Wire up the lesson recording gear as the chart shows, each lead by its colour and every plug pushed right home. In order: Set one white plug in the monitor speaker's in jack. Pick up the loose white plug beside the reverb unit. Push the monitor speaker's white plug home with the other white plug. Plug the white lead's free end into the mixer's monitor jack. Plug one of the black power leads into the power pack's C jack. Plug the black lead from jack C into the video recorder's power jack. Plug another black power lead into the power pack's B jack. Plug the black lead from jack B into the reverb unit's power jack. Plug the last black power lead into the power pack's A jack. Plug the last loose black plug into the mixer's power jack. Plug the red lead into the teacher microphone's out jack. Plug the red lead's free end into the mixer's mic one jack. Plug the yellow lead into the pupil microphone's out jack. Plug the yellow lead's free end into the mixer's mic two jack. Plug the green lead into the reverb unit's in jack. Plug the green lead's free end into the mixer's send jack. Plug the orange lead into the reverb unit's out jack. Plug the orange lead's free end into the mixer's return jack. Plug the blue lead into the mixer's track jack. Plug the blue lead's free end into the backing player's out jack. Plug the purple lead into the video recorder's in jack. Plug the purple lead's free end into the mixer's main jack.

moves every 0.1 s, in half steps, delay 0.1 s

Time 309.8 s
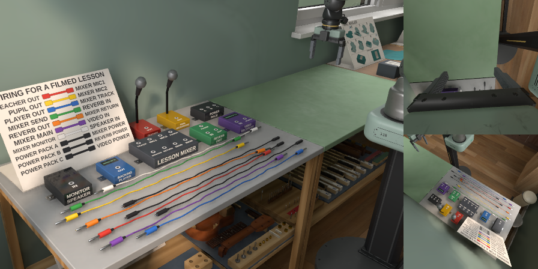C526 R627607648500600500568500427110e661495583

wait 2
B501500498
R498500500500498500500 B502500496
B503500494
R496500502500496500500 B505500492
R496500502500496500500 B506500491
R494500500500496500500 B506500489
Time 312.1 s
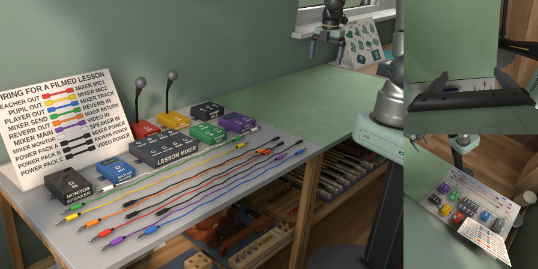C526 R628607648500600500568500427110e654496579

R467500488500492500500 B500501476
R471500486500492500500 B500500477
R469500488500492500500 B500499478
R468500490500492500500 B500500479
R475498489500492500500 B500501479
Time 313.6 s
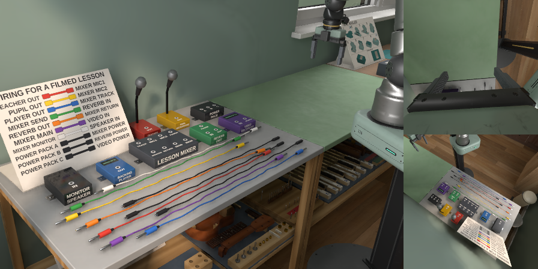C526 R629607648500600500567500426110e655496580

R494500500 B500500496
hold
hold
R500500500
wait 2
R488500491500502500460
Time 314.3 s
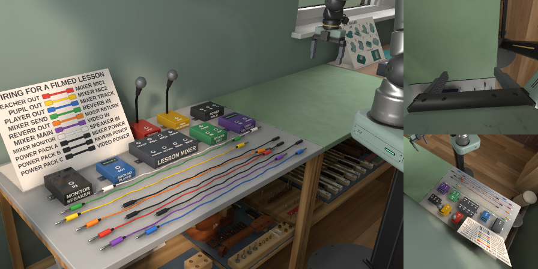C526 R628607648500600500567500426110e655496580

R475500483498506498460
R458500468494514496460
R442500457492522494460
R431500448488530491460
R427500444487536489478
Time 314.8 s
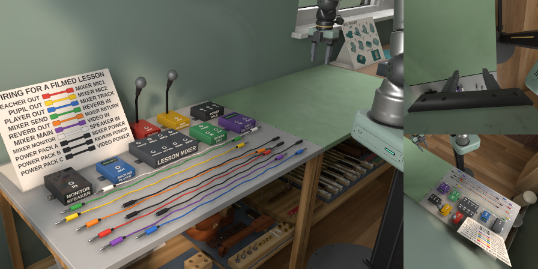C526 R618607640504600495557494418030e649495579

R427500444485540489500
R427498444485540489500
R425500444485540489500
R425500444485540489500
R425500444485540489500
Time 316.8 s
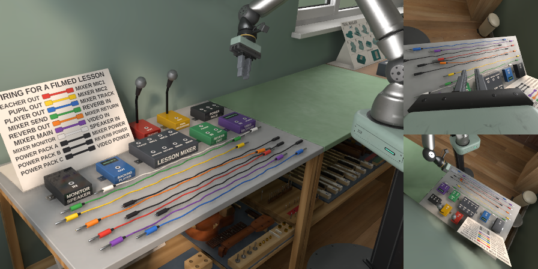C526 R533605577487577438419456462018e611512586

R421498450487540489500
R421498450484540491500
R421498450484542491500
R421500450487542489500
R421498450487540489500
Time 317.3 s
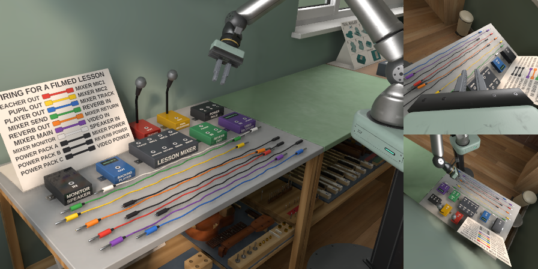C526 R512605563471570435407464502018e602515581

R421500450487540489500
R420500452486542491500
R420498452486542491500
R420498452487540489500
R420500452487540489500
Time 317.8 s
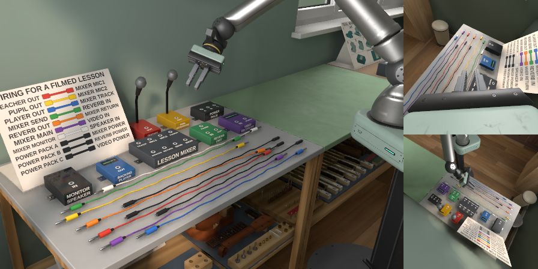C526 R490604549454566440412477542018e592520573

R420502452486542491500
R420502454486542491500
R420500454487540489500
R422502454486538491500
R426506456490532493500
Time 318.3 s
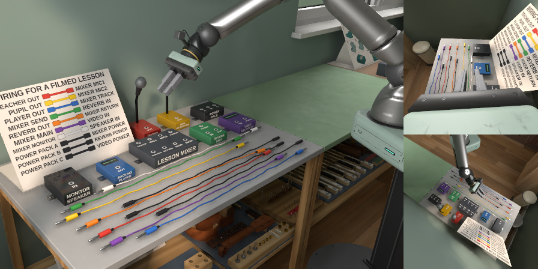C526 R468605535441564451432494574018e582526560

R434508460494524496500
R451508471496512498500
R469506484500506500500
R484504495
R496500496
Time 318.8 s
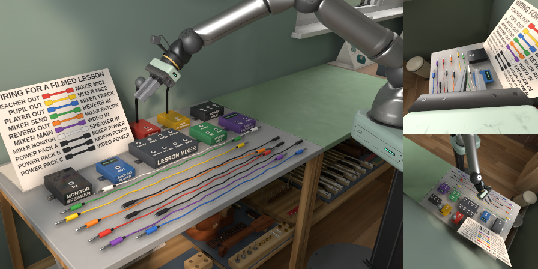C526 R455607526437565457444500583018e575534550

R500500502500500500500
hold
hold
hold
R500504500
R500514500e500516506
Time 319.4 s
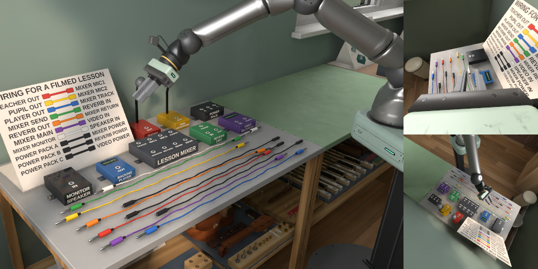C526 R454607526436565458444500583018e575534550

R500526500e502528506
R500536500e502536502
R500542500e500540502
R500552500e498546502
R500550500e498544502
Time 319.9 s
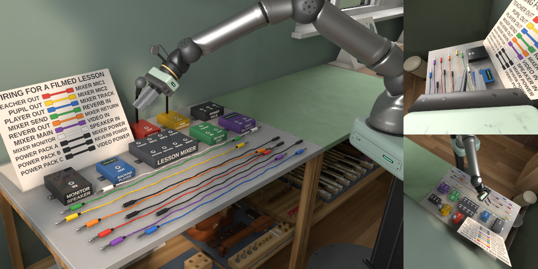C526 R454616526436565458444500583018e575545552

R500542500e500540500
R500538500e500538500
R500536500e500538500
R500538500e500538500
R500536500e500538500
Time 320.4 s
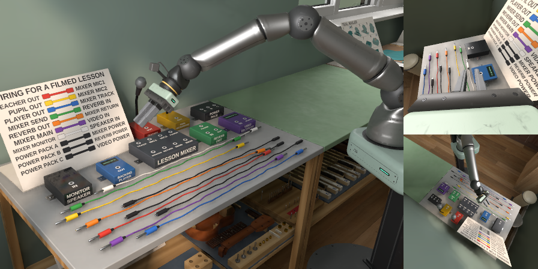C526 R454627526437565458444500583018e575554552

R500536500e500538500
R500538500e500540500
R500542500e500542500
R500544500e500542500
R500538500e500540500
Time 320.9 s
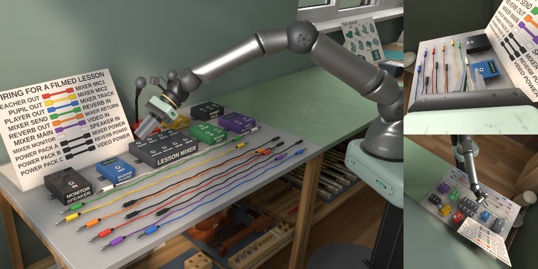C526 R454639526436565458444500583018e575567552

R500538500e500540500
R500540500e500540500
R500540500e500540500
R500542500e500540500
R500538500e500540500
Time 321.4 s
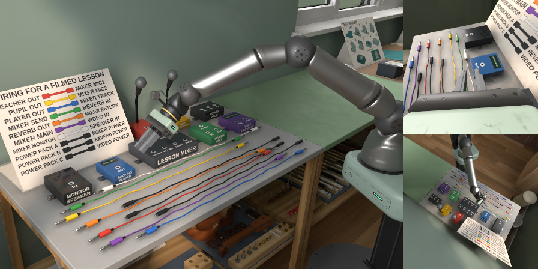C526 R454650526436565458444500583018e575578552

R500540500e500540500
R500536500e500538498
R500530500e502534498
R500518500e504526498
R500510500e502514498
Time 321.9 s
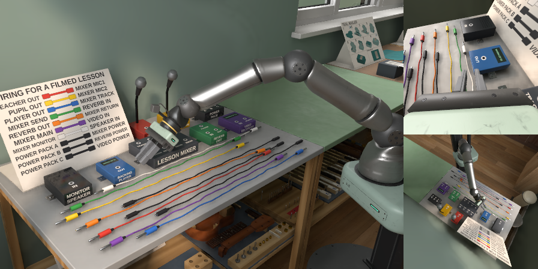C526 R454660526437564457444500583018e575588551

hold
hold
hold
hold
R502512502502500496497
R506524506504500492496
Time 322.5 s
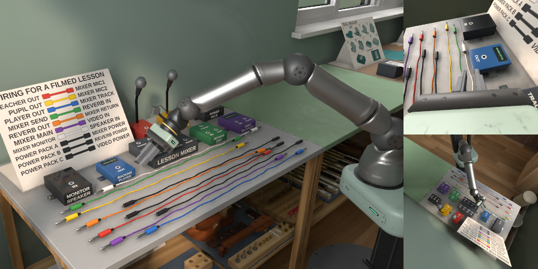C526 R454661526437565458444500583016e575588551

R508536506507502490500
R506540504506502492500
R504532500
R502522502500500498500
R504512494500500498500
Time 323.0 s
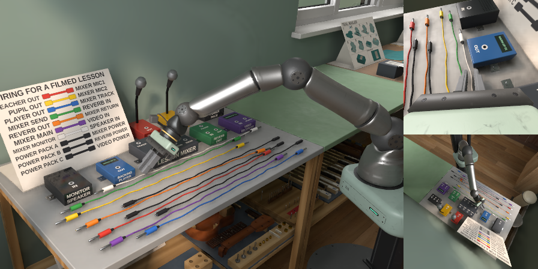C526 R456669527440570461445500584014e573591549

R507506488
R501500482500500502500
R493500480498500504500
R483500477496500506500
R477500477496500508500
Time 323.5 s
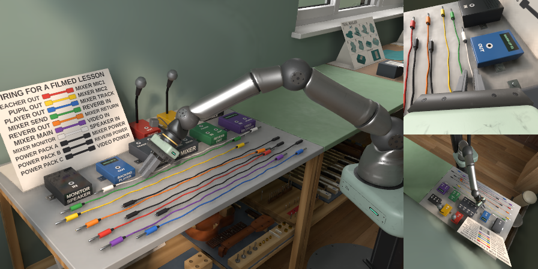C526 R456670523440569460445500584014e573592548

R473500475493500510500
R473500475491500514500
R473502477487500519500
R475500481487500521500
R481502487491500514500
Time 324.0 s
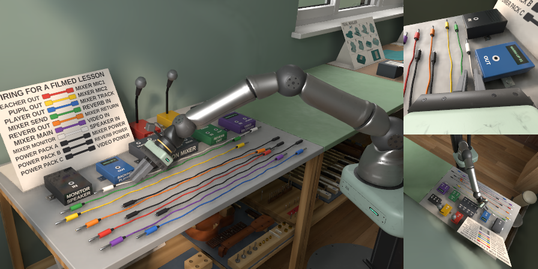C526 R448670517431557455445500584014e570599554

R489504489
hold
hold
R498502498500500500486
hold
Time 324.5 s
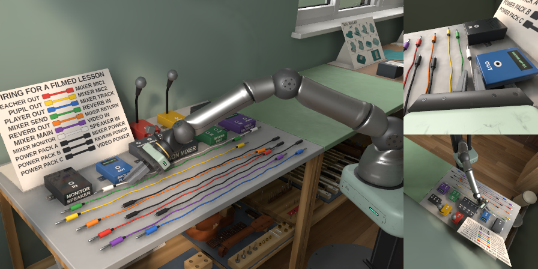C526 R446670515429553453445500583009e569601555

hold
hold
hold
hold
R498498500
R498492500
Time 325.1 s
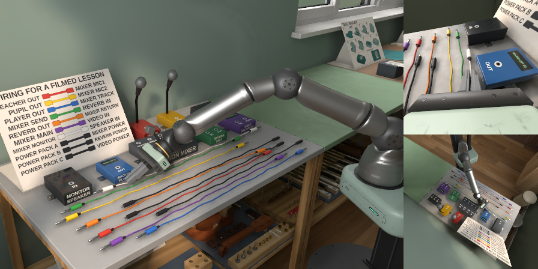C526 R446670515429553453445500583002e569601555

R500480500
R500470500498502502500
R498460498494504504500
R494452496490508503500
R490446493486512507500
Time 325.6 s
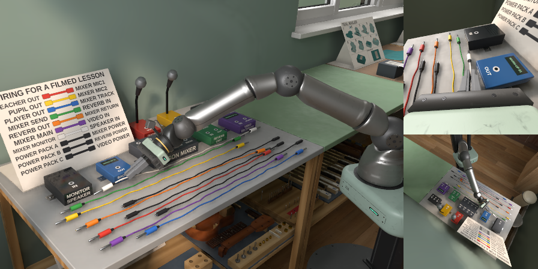C526 R446663515427550453447502585002e571597555

R488444491483514509500
R488448493482514509500
R489454489479514511500
R491466489482514509500
R491466489484512507500
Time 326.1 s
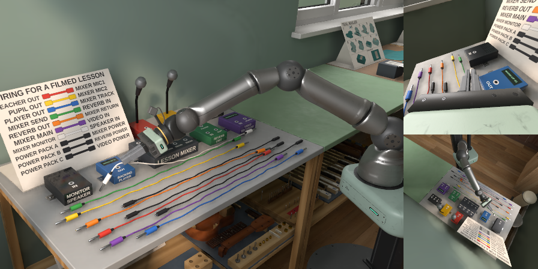C526 R443650512418537457458513590002e572601569

R490462493483510509500
R486460497483512509500
R482460493481514511500
R479464483477516513500
R473472481477516513500
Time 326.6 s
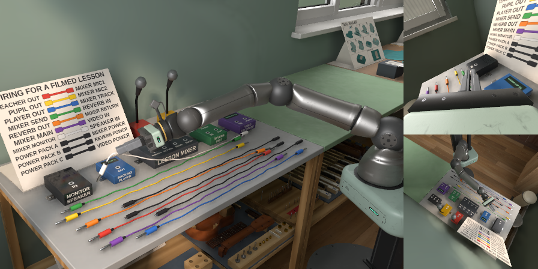C526 R440640510410524462468524592002e569623579

R471480474479516511500
R470488470479516511500
R470494470479516511500
R472496470481514511500
R471496472482514509500
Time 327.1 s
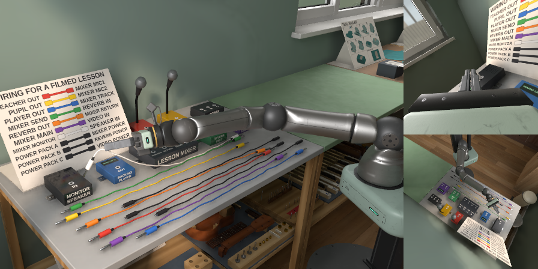C526 R432635503404509473479540589002e564641566

R475496475486512507500
R481496479488510507500
R489498485492506506500
R493500490496504504500
hold
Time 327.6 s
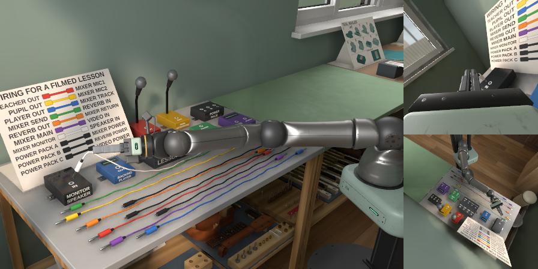C526 R426634498402500481484549586002e562646553

hold
R500498500498500500500
hold
hold
hold
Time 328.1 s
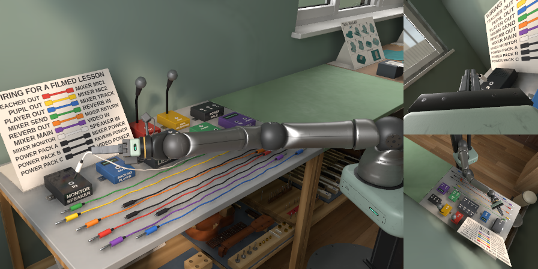C526 R426635498402500482484550585002e562646553

hold
hold
hold
hold
hold
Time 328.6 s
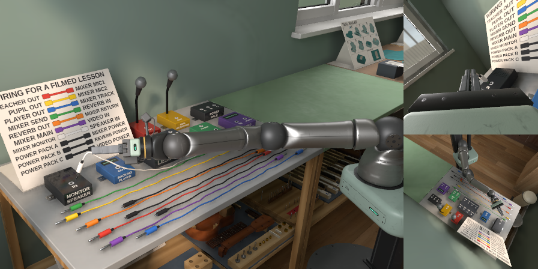C526 R426635498402500482484550585002e562646553

hold
hold
R498500500
hold
R498498500
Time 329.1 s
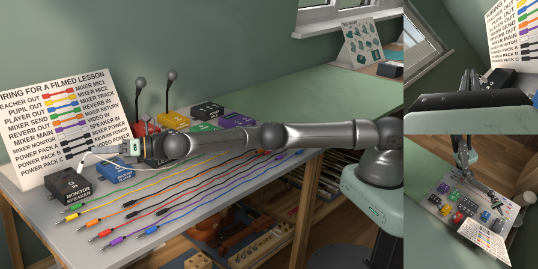C526 R426635498402500482484550585002e562646552

R496498500
R496500500
R496502498
R496500498
R496500500
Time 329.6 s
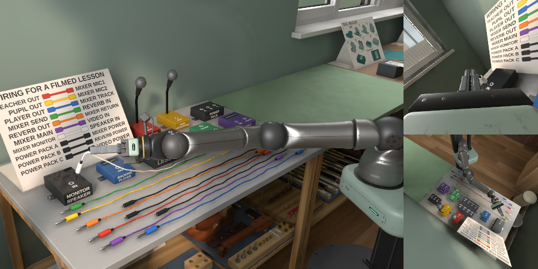C526 R425634497402500482484550585002e562645551

R496500502
R494500500
hold
R496500500
R496500500
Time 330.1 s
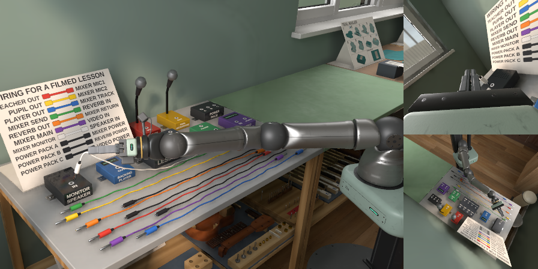C526 R424634497402500482484550585002e561645549

R496500498
hold
R498500500
hold
R498500500
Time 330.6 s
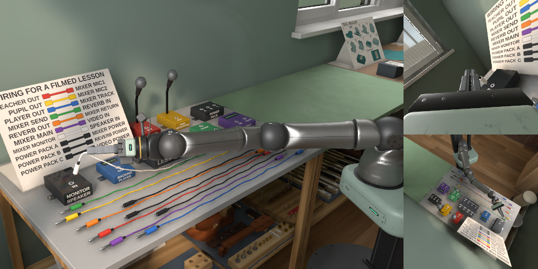C526 R423634497402500482484550585002e561644547

hold
hold
hold
hold
hold
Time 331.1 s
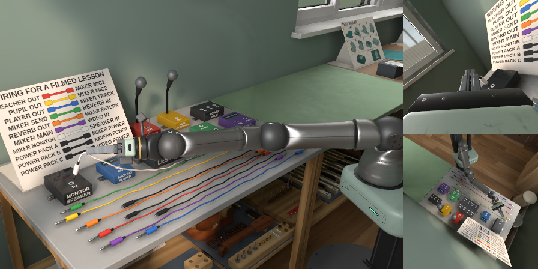C526 R423634497402500482484550585002e561644547

hold
hold
R498500502
R496502502
R496502502
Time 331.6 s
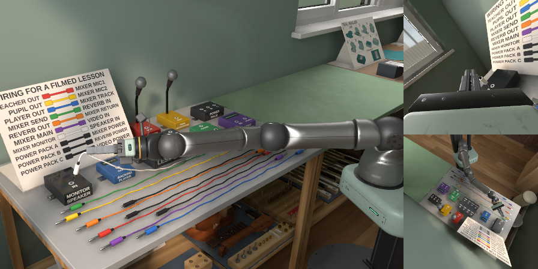C526 R422634497402500482484550585002e561644547

hold
R496500500
R496502500
hold
hold
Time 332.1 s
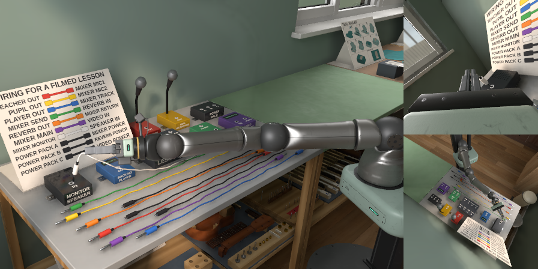C526 R421635497402500482484550585002e561644545

hold
hold
hold
hold
hold
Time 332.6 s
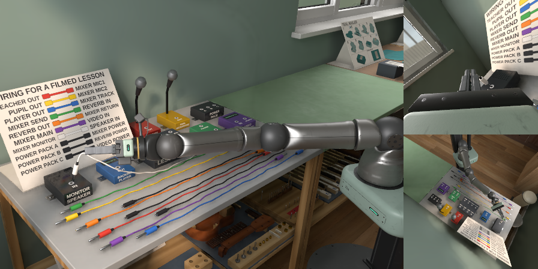C526 R421635498402500482484550585002e561644545

hold
R498500502
hold
R498502500
R498504500
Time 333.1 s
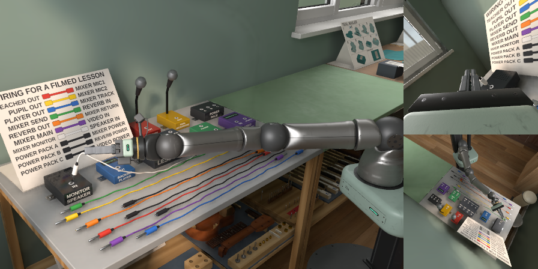C526 R421635498402500482484550585002e561644545

R496504502
R496504502
R496506502
R496508502
R496506500
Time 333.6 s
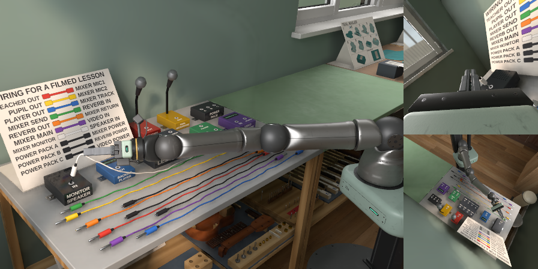C526 R420637498402500482484550585002e561644543

R498506500
R498504500
R498506500
hold
R498502502
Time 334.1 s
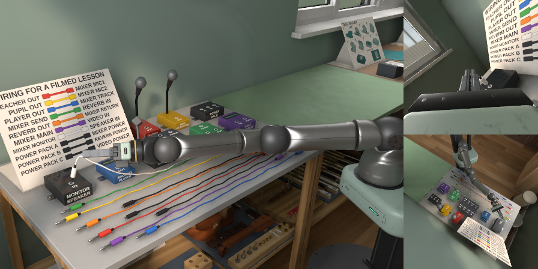C526 R419638498402500482484550585002e561644542

hold
hold
hold
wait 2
R498502500
R496506500
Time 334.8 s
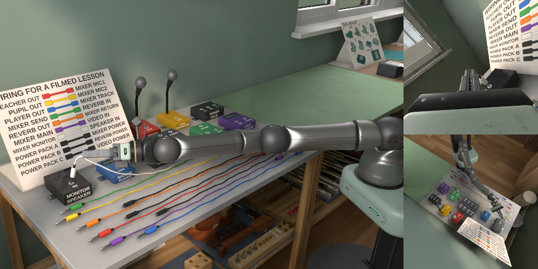C526 R419638498402500482484550585002e561644541

R494508500
R492510502
R492510502
R492510502
R494510500
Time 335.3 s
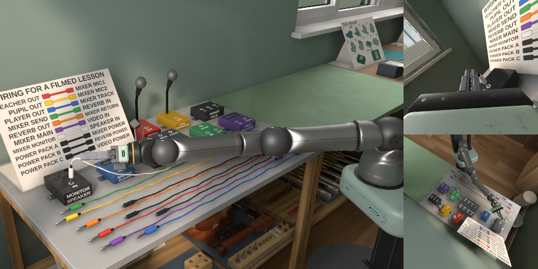C526 R417641499402500482484550585002e562643535

hold
R498504500
hold
hold
hold
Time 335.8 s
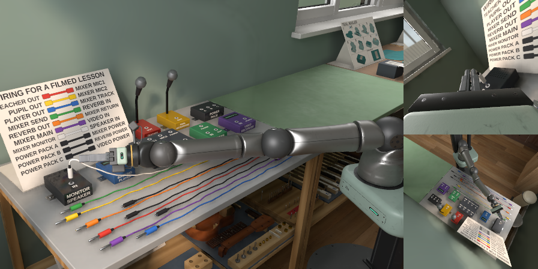C526 R417642498402500482484550585002e562643532

hold
R500500500500500500514
hold
hold
hold
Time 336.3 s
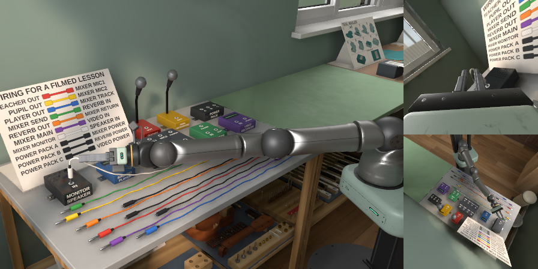C526 R417642499402500482484550585016e562643532

hold
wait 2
R506494502
R514490503
R526484505
R536476504
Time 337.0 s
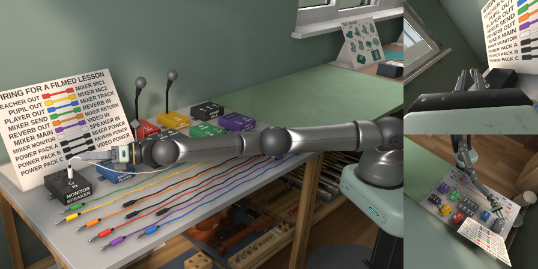C526 R420639499402500482484550585016e561645543

R544464510
R548456508
R542460506
R530472504
R516484501
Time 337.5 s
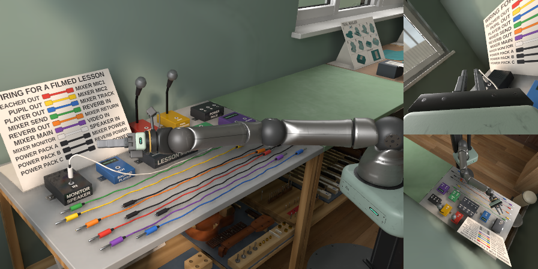C526 R430631501402500482484550585016e563646559

hold
hold
hold
R500494502502500494500
R504486506503502488503
R513476517501508486500
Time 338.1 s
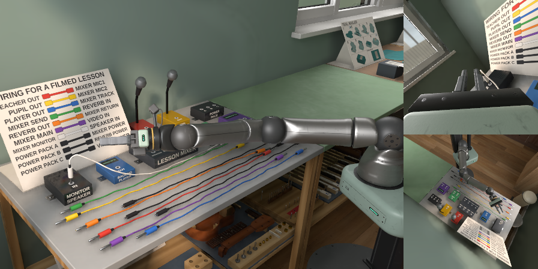C526 R432628501402503482486550586016e563642562

R523476527499516482500
R532482536497524478500
R540492542497528474500
R543500550497532472500
R547502551497534474500
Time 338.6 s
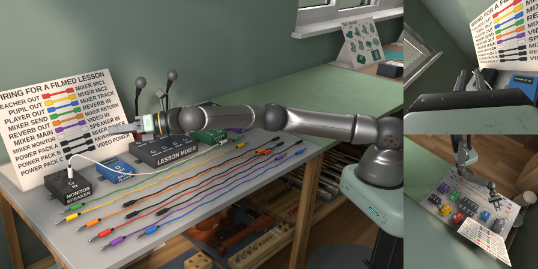C526 R440624511403522501513551585019e564632567

R548506549497534476500e498482496
R547506551499536476500
R547506551499536476500
R549504551499534476500
R549506551497534476500
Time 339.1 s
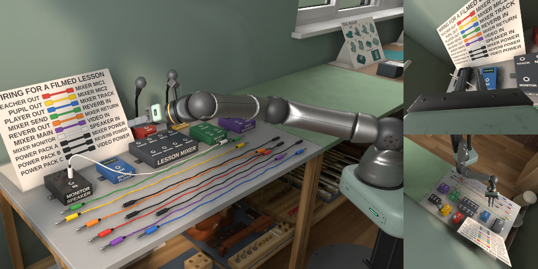C526 R453625525415543531550545574019e565627567

R550504549499536478500
R550504547499536480500
R550504547499536482500
R550502549499536482500
R552504547499534482500
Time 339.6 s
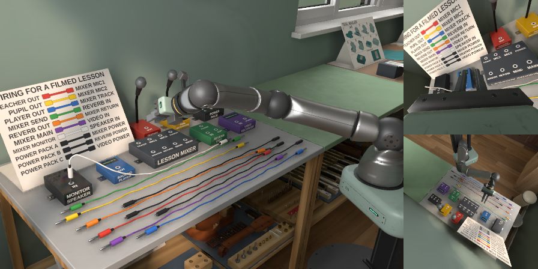C526 R467627538439558554579533552019e565621565

R552502547499534484500
R552502549499536486500e506468502
R552502545499536486500e512448505
R552502547499534488500e520430509
R552504545499534488500e526424505
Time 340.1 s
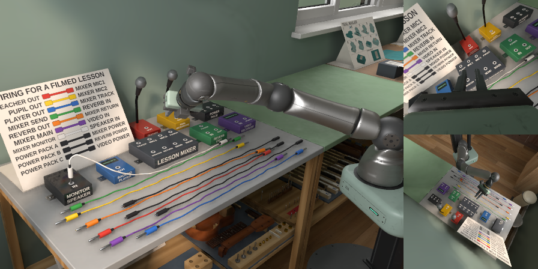C526 R481627551468565569595521524019e568610567

R552504545497534488500e526430499
R550508541497534490500e522442497
R550514541496534492500e520454499
R548522537496534492500e516466499
R544530534496534492500e510478497
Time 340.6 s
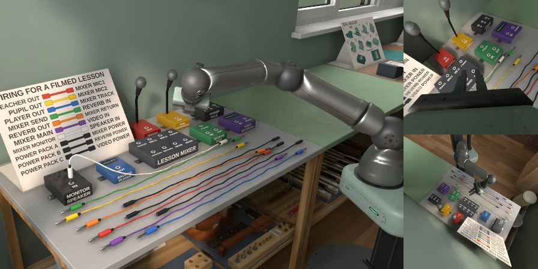C526 R495630563498568573599512492019e574596567

R539538528494532492500e504490496
R535544524494532492500e498500492
R529550518496534494500e493508488
R521556511496532494500e487516483
R516560507496530496500e483522481
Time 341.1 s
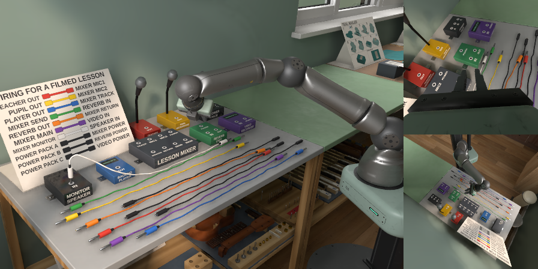C526 R504642570525570567592505461019e573596564

R510560503496528498500e483526481
R506558500496520496500e485526483
R504554498496512496500e487522485
R502540498e493512490
R500524500e496506494
